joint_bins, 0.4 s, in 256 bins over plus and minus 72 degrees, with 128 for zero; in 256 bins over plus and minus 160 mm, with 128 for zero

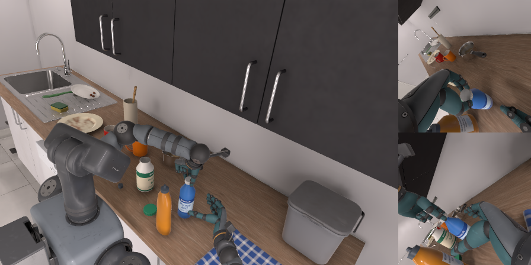R joints 88 69 -113 113 -129 -25 -65, 441 -73 141, -8 100 -2, 100 8 0, 94, tips 15 -8 124, 21 101 125, 4 101 125, -12 101 121, -28 100 105. L joints 123 -1 -106 73 98 -110 128, 465 15 190, 1 0 -100, -44 -90 0, 25, tips 16 -26 124, 24 -65 126, 6 -66 125, -10 -43 56, -22 -41 51. Torso joints 707. Camera -140 -519 872, 66 56 -51, 68 -73 9

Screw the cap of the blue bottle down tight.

128 128 128 128 128 128 128 250 128 128 128 128 128 128 128 128 128 128 128 128 128 128 128 128 128 128 128 128 128 128 77 126 150 135 130 114 132 128 118 132 128 128 128 128 128 128 128
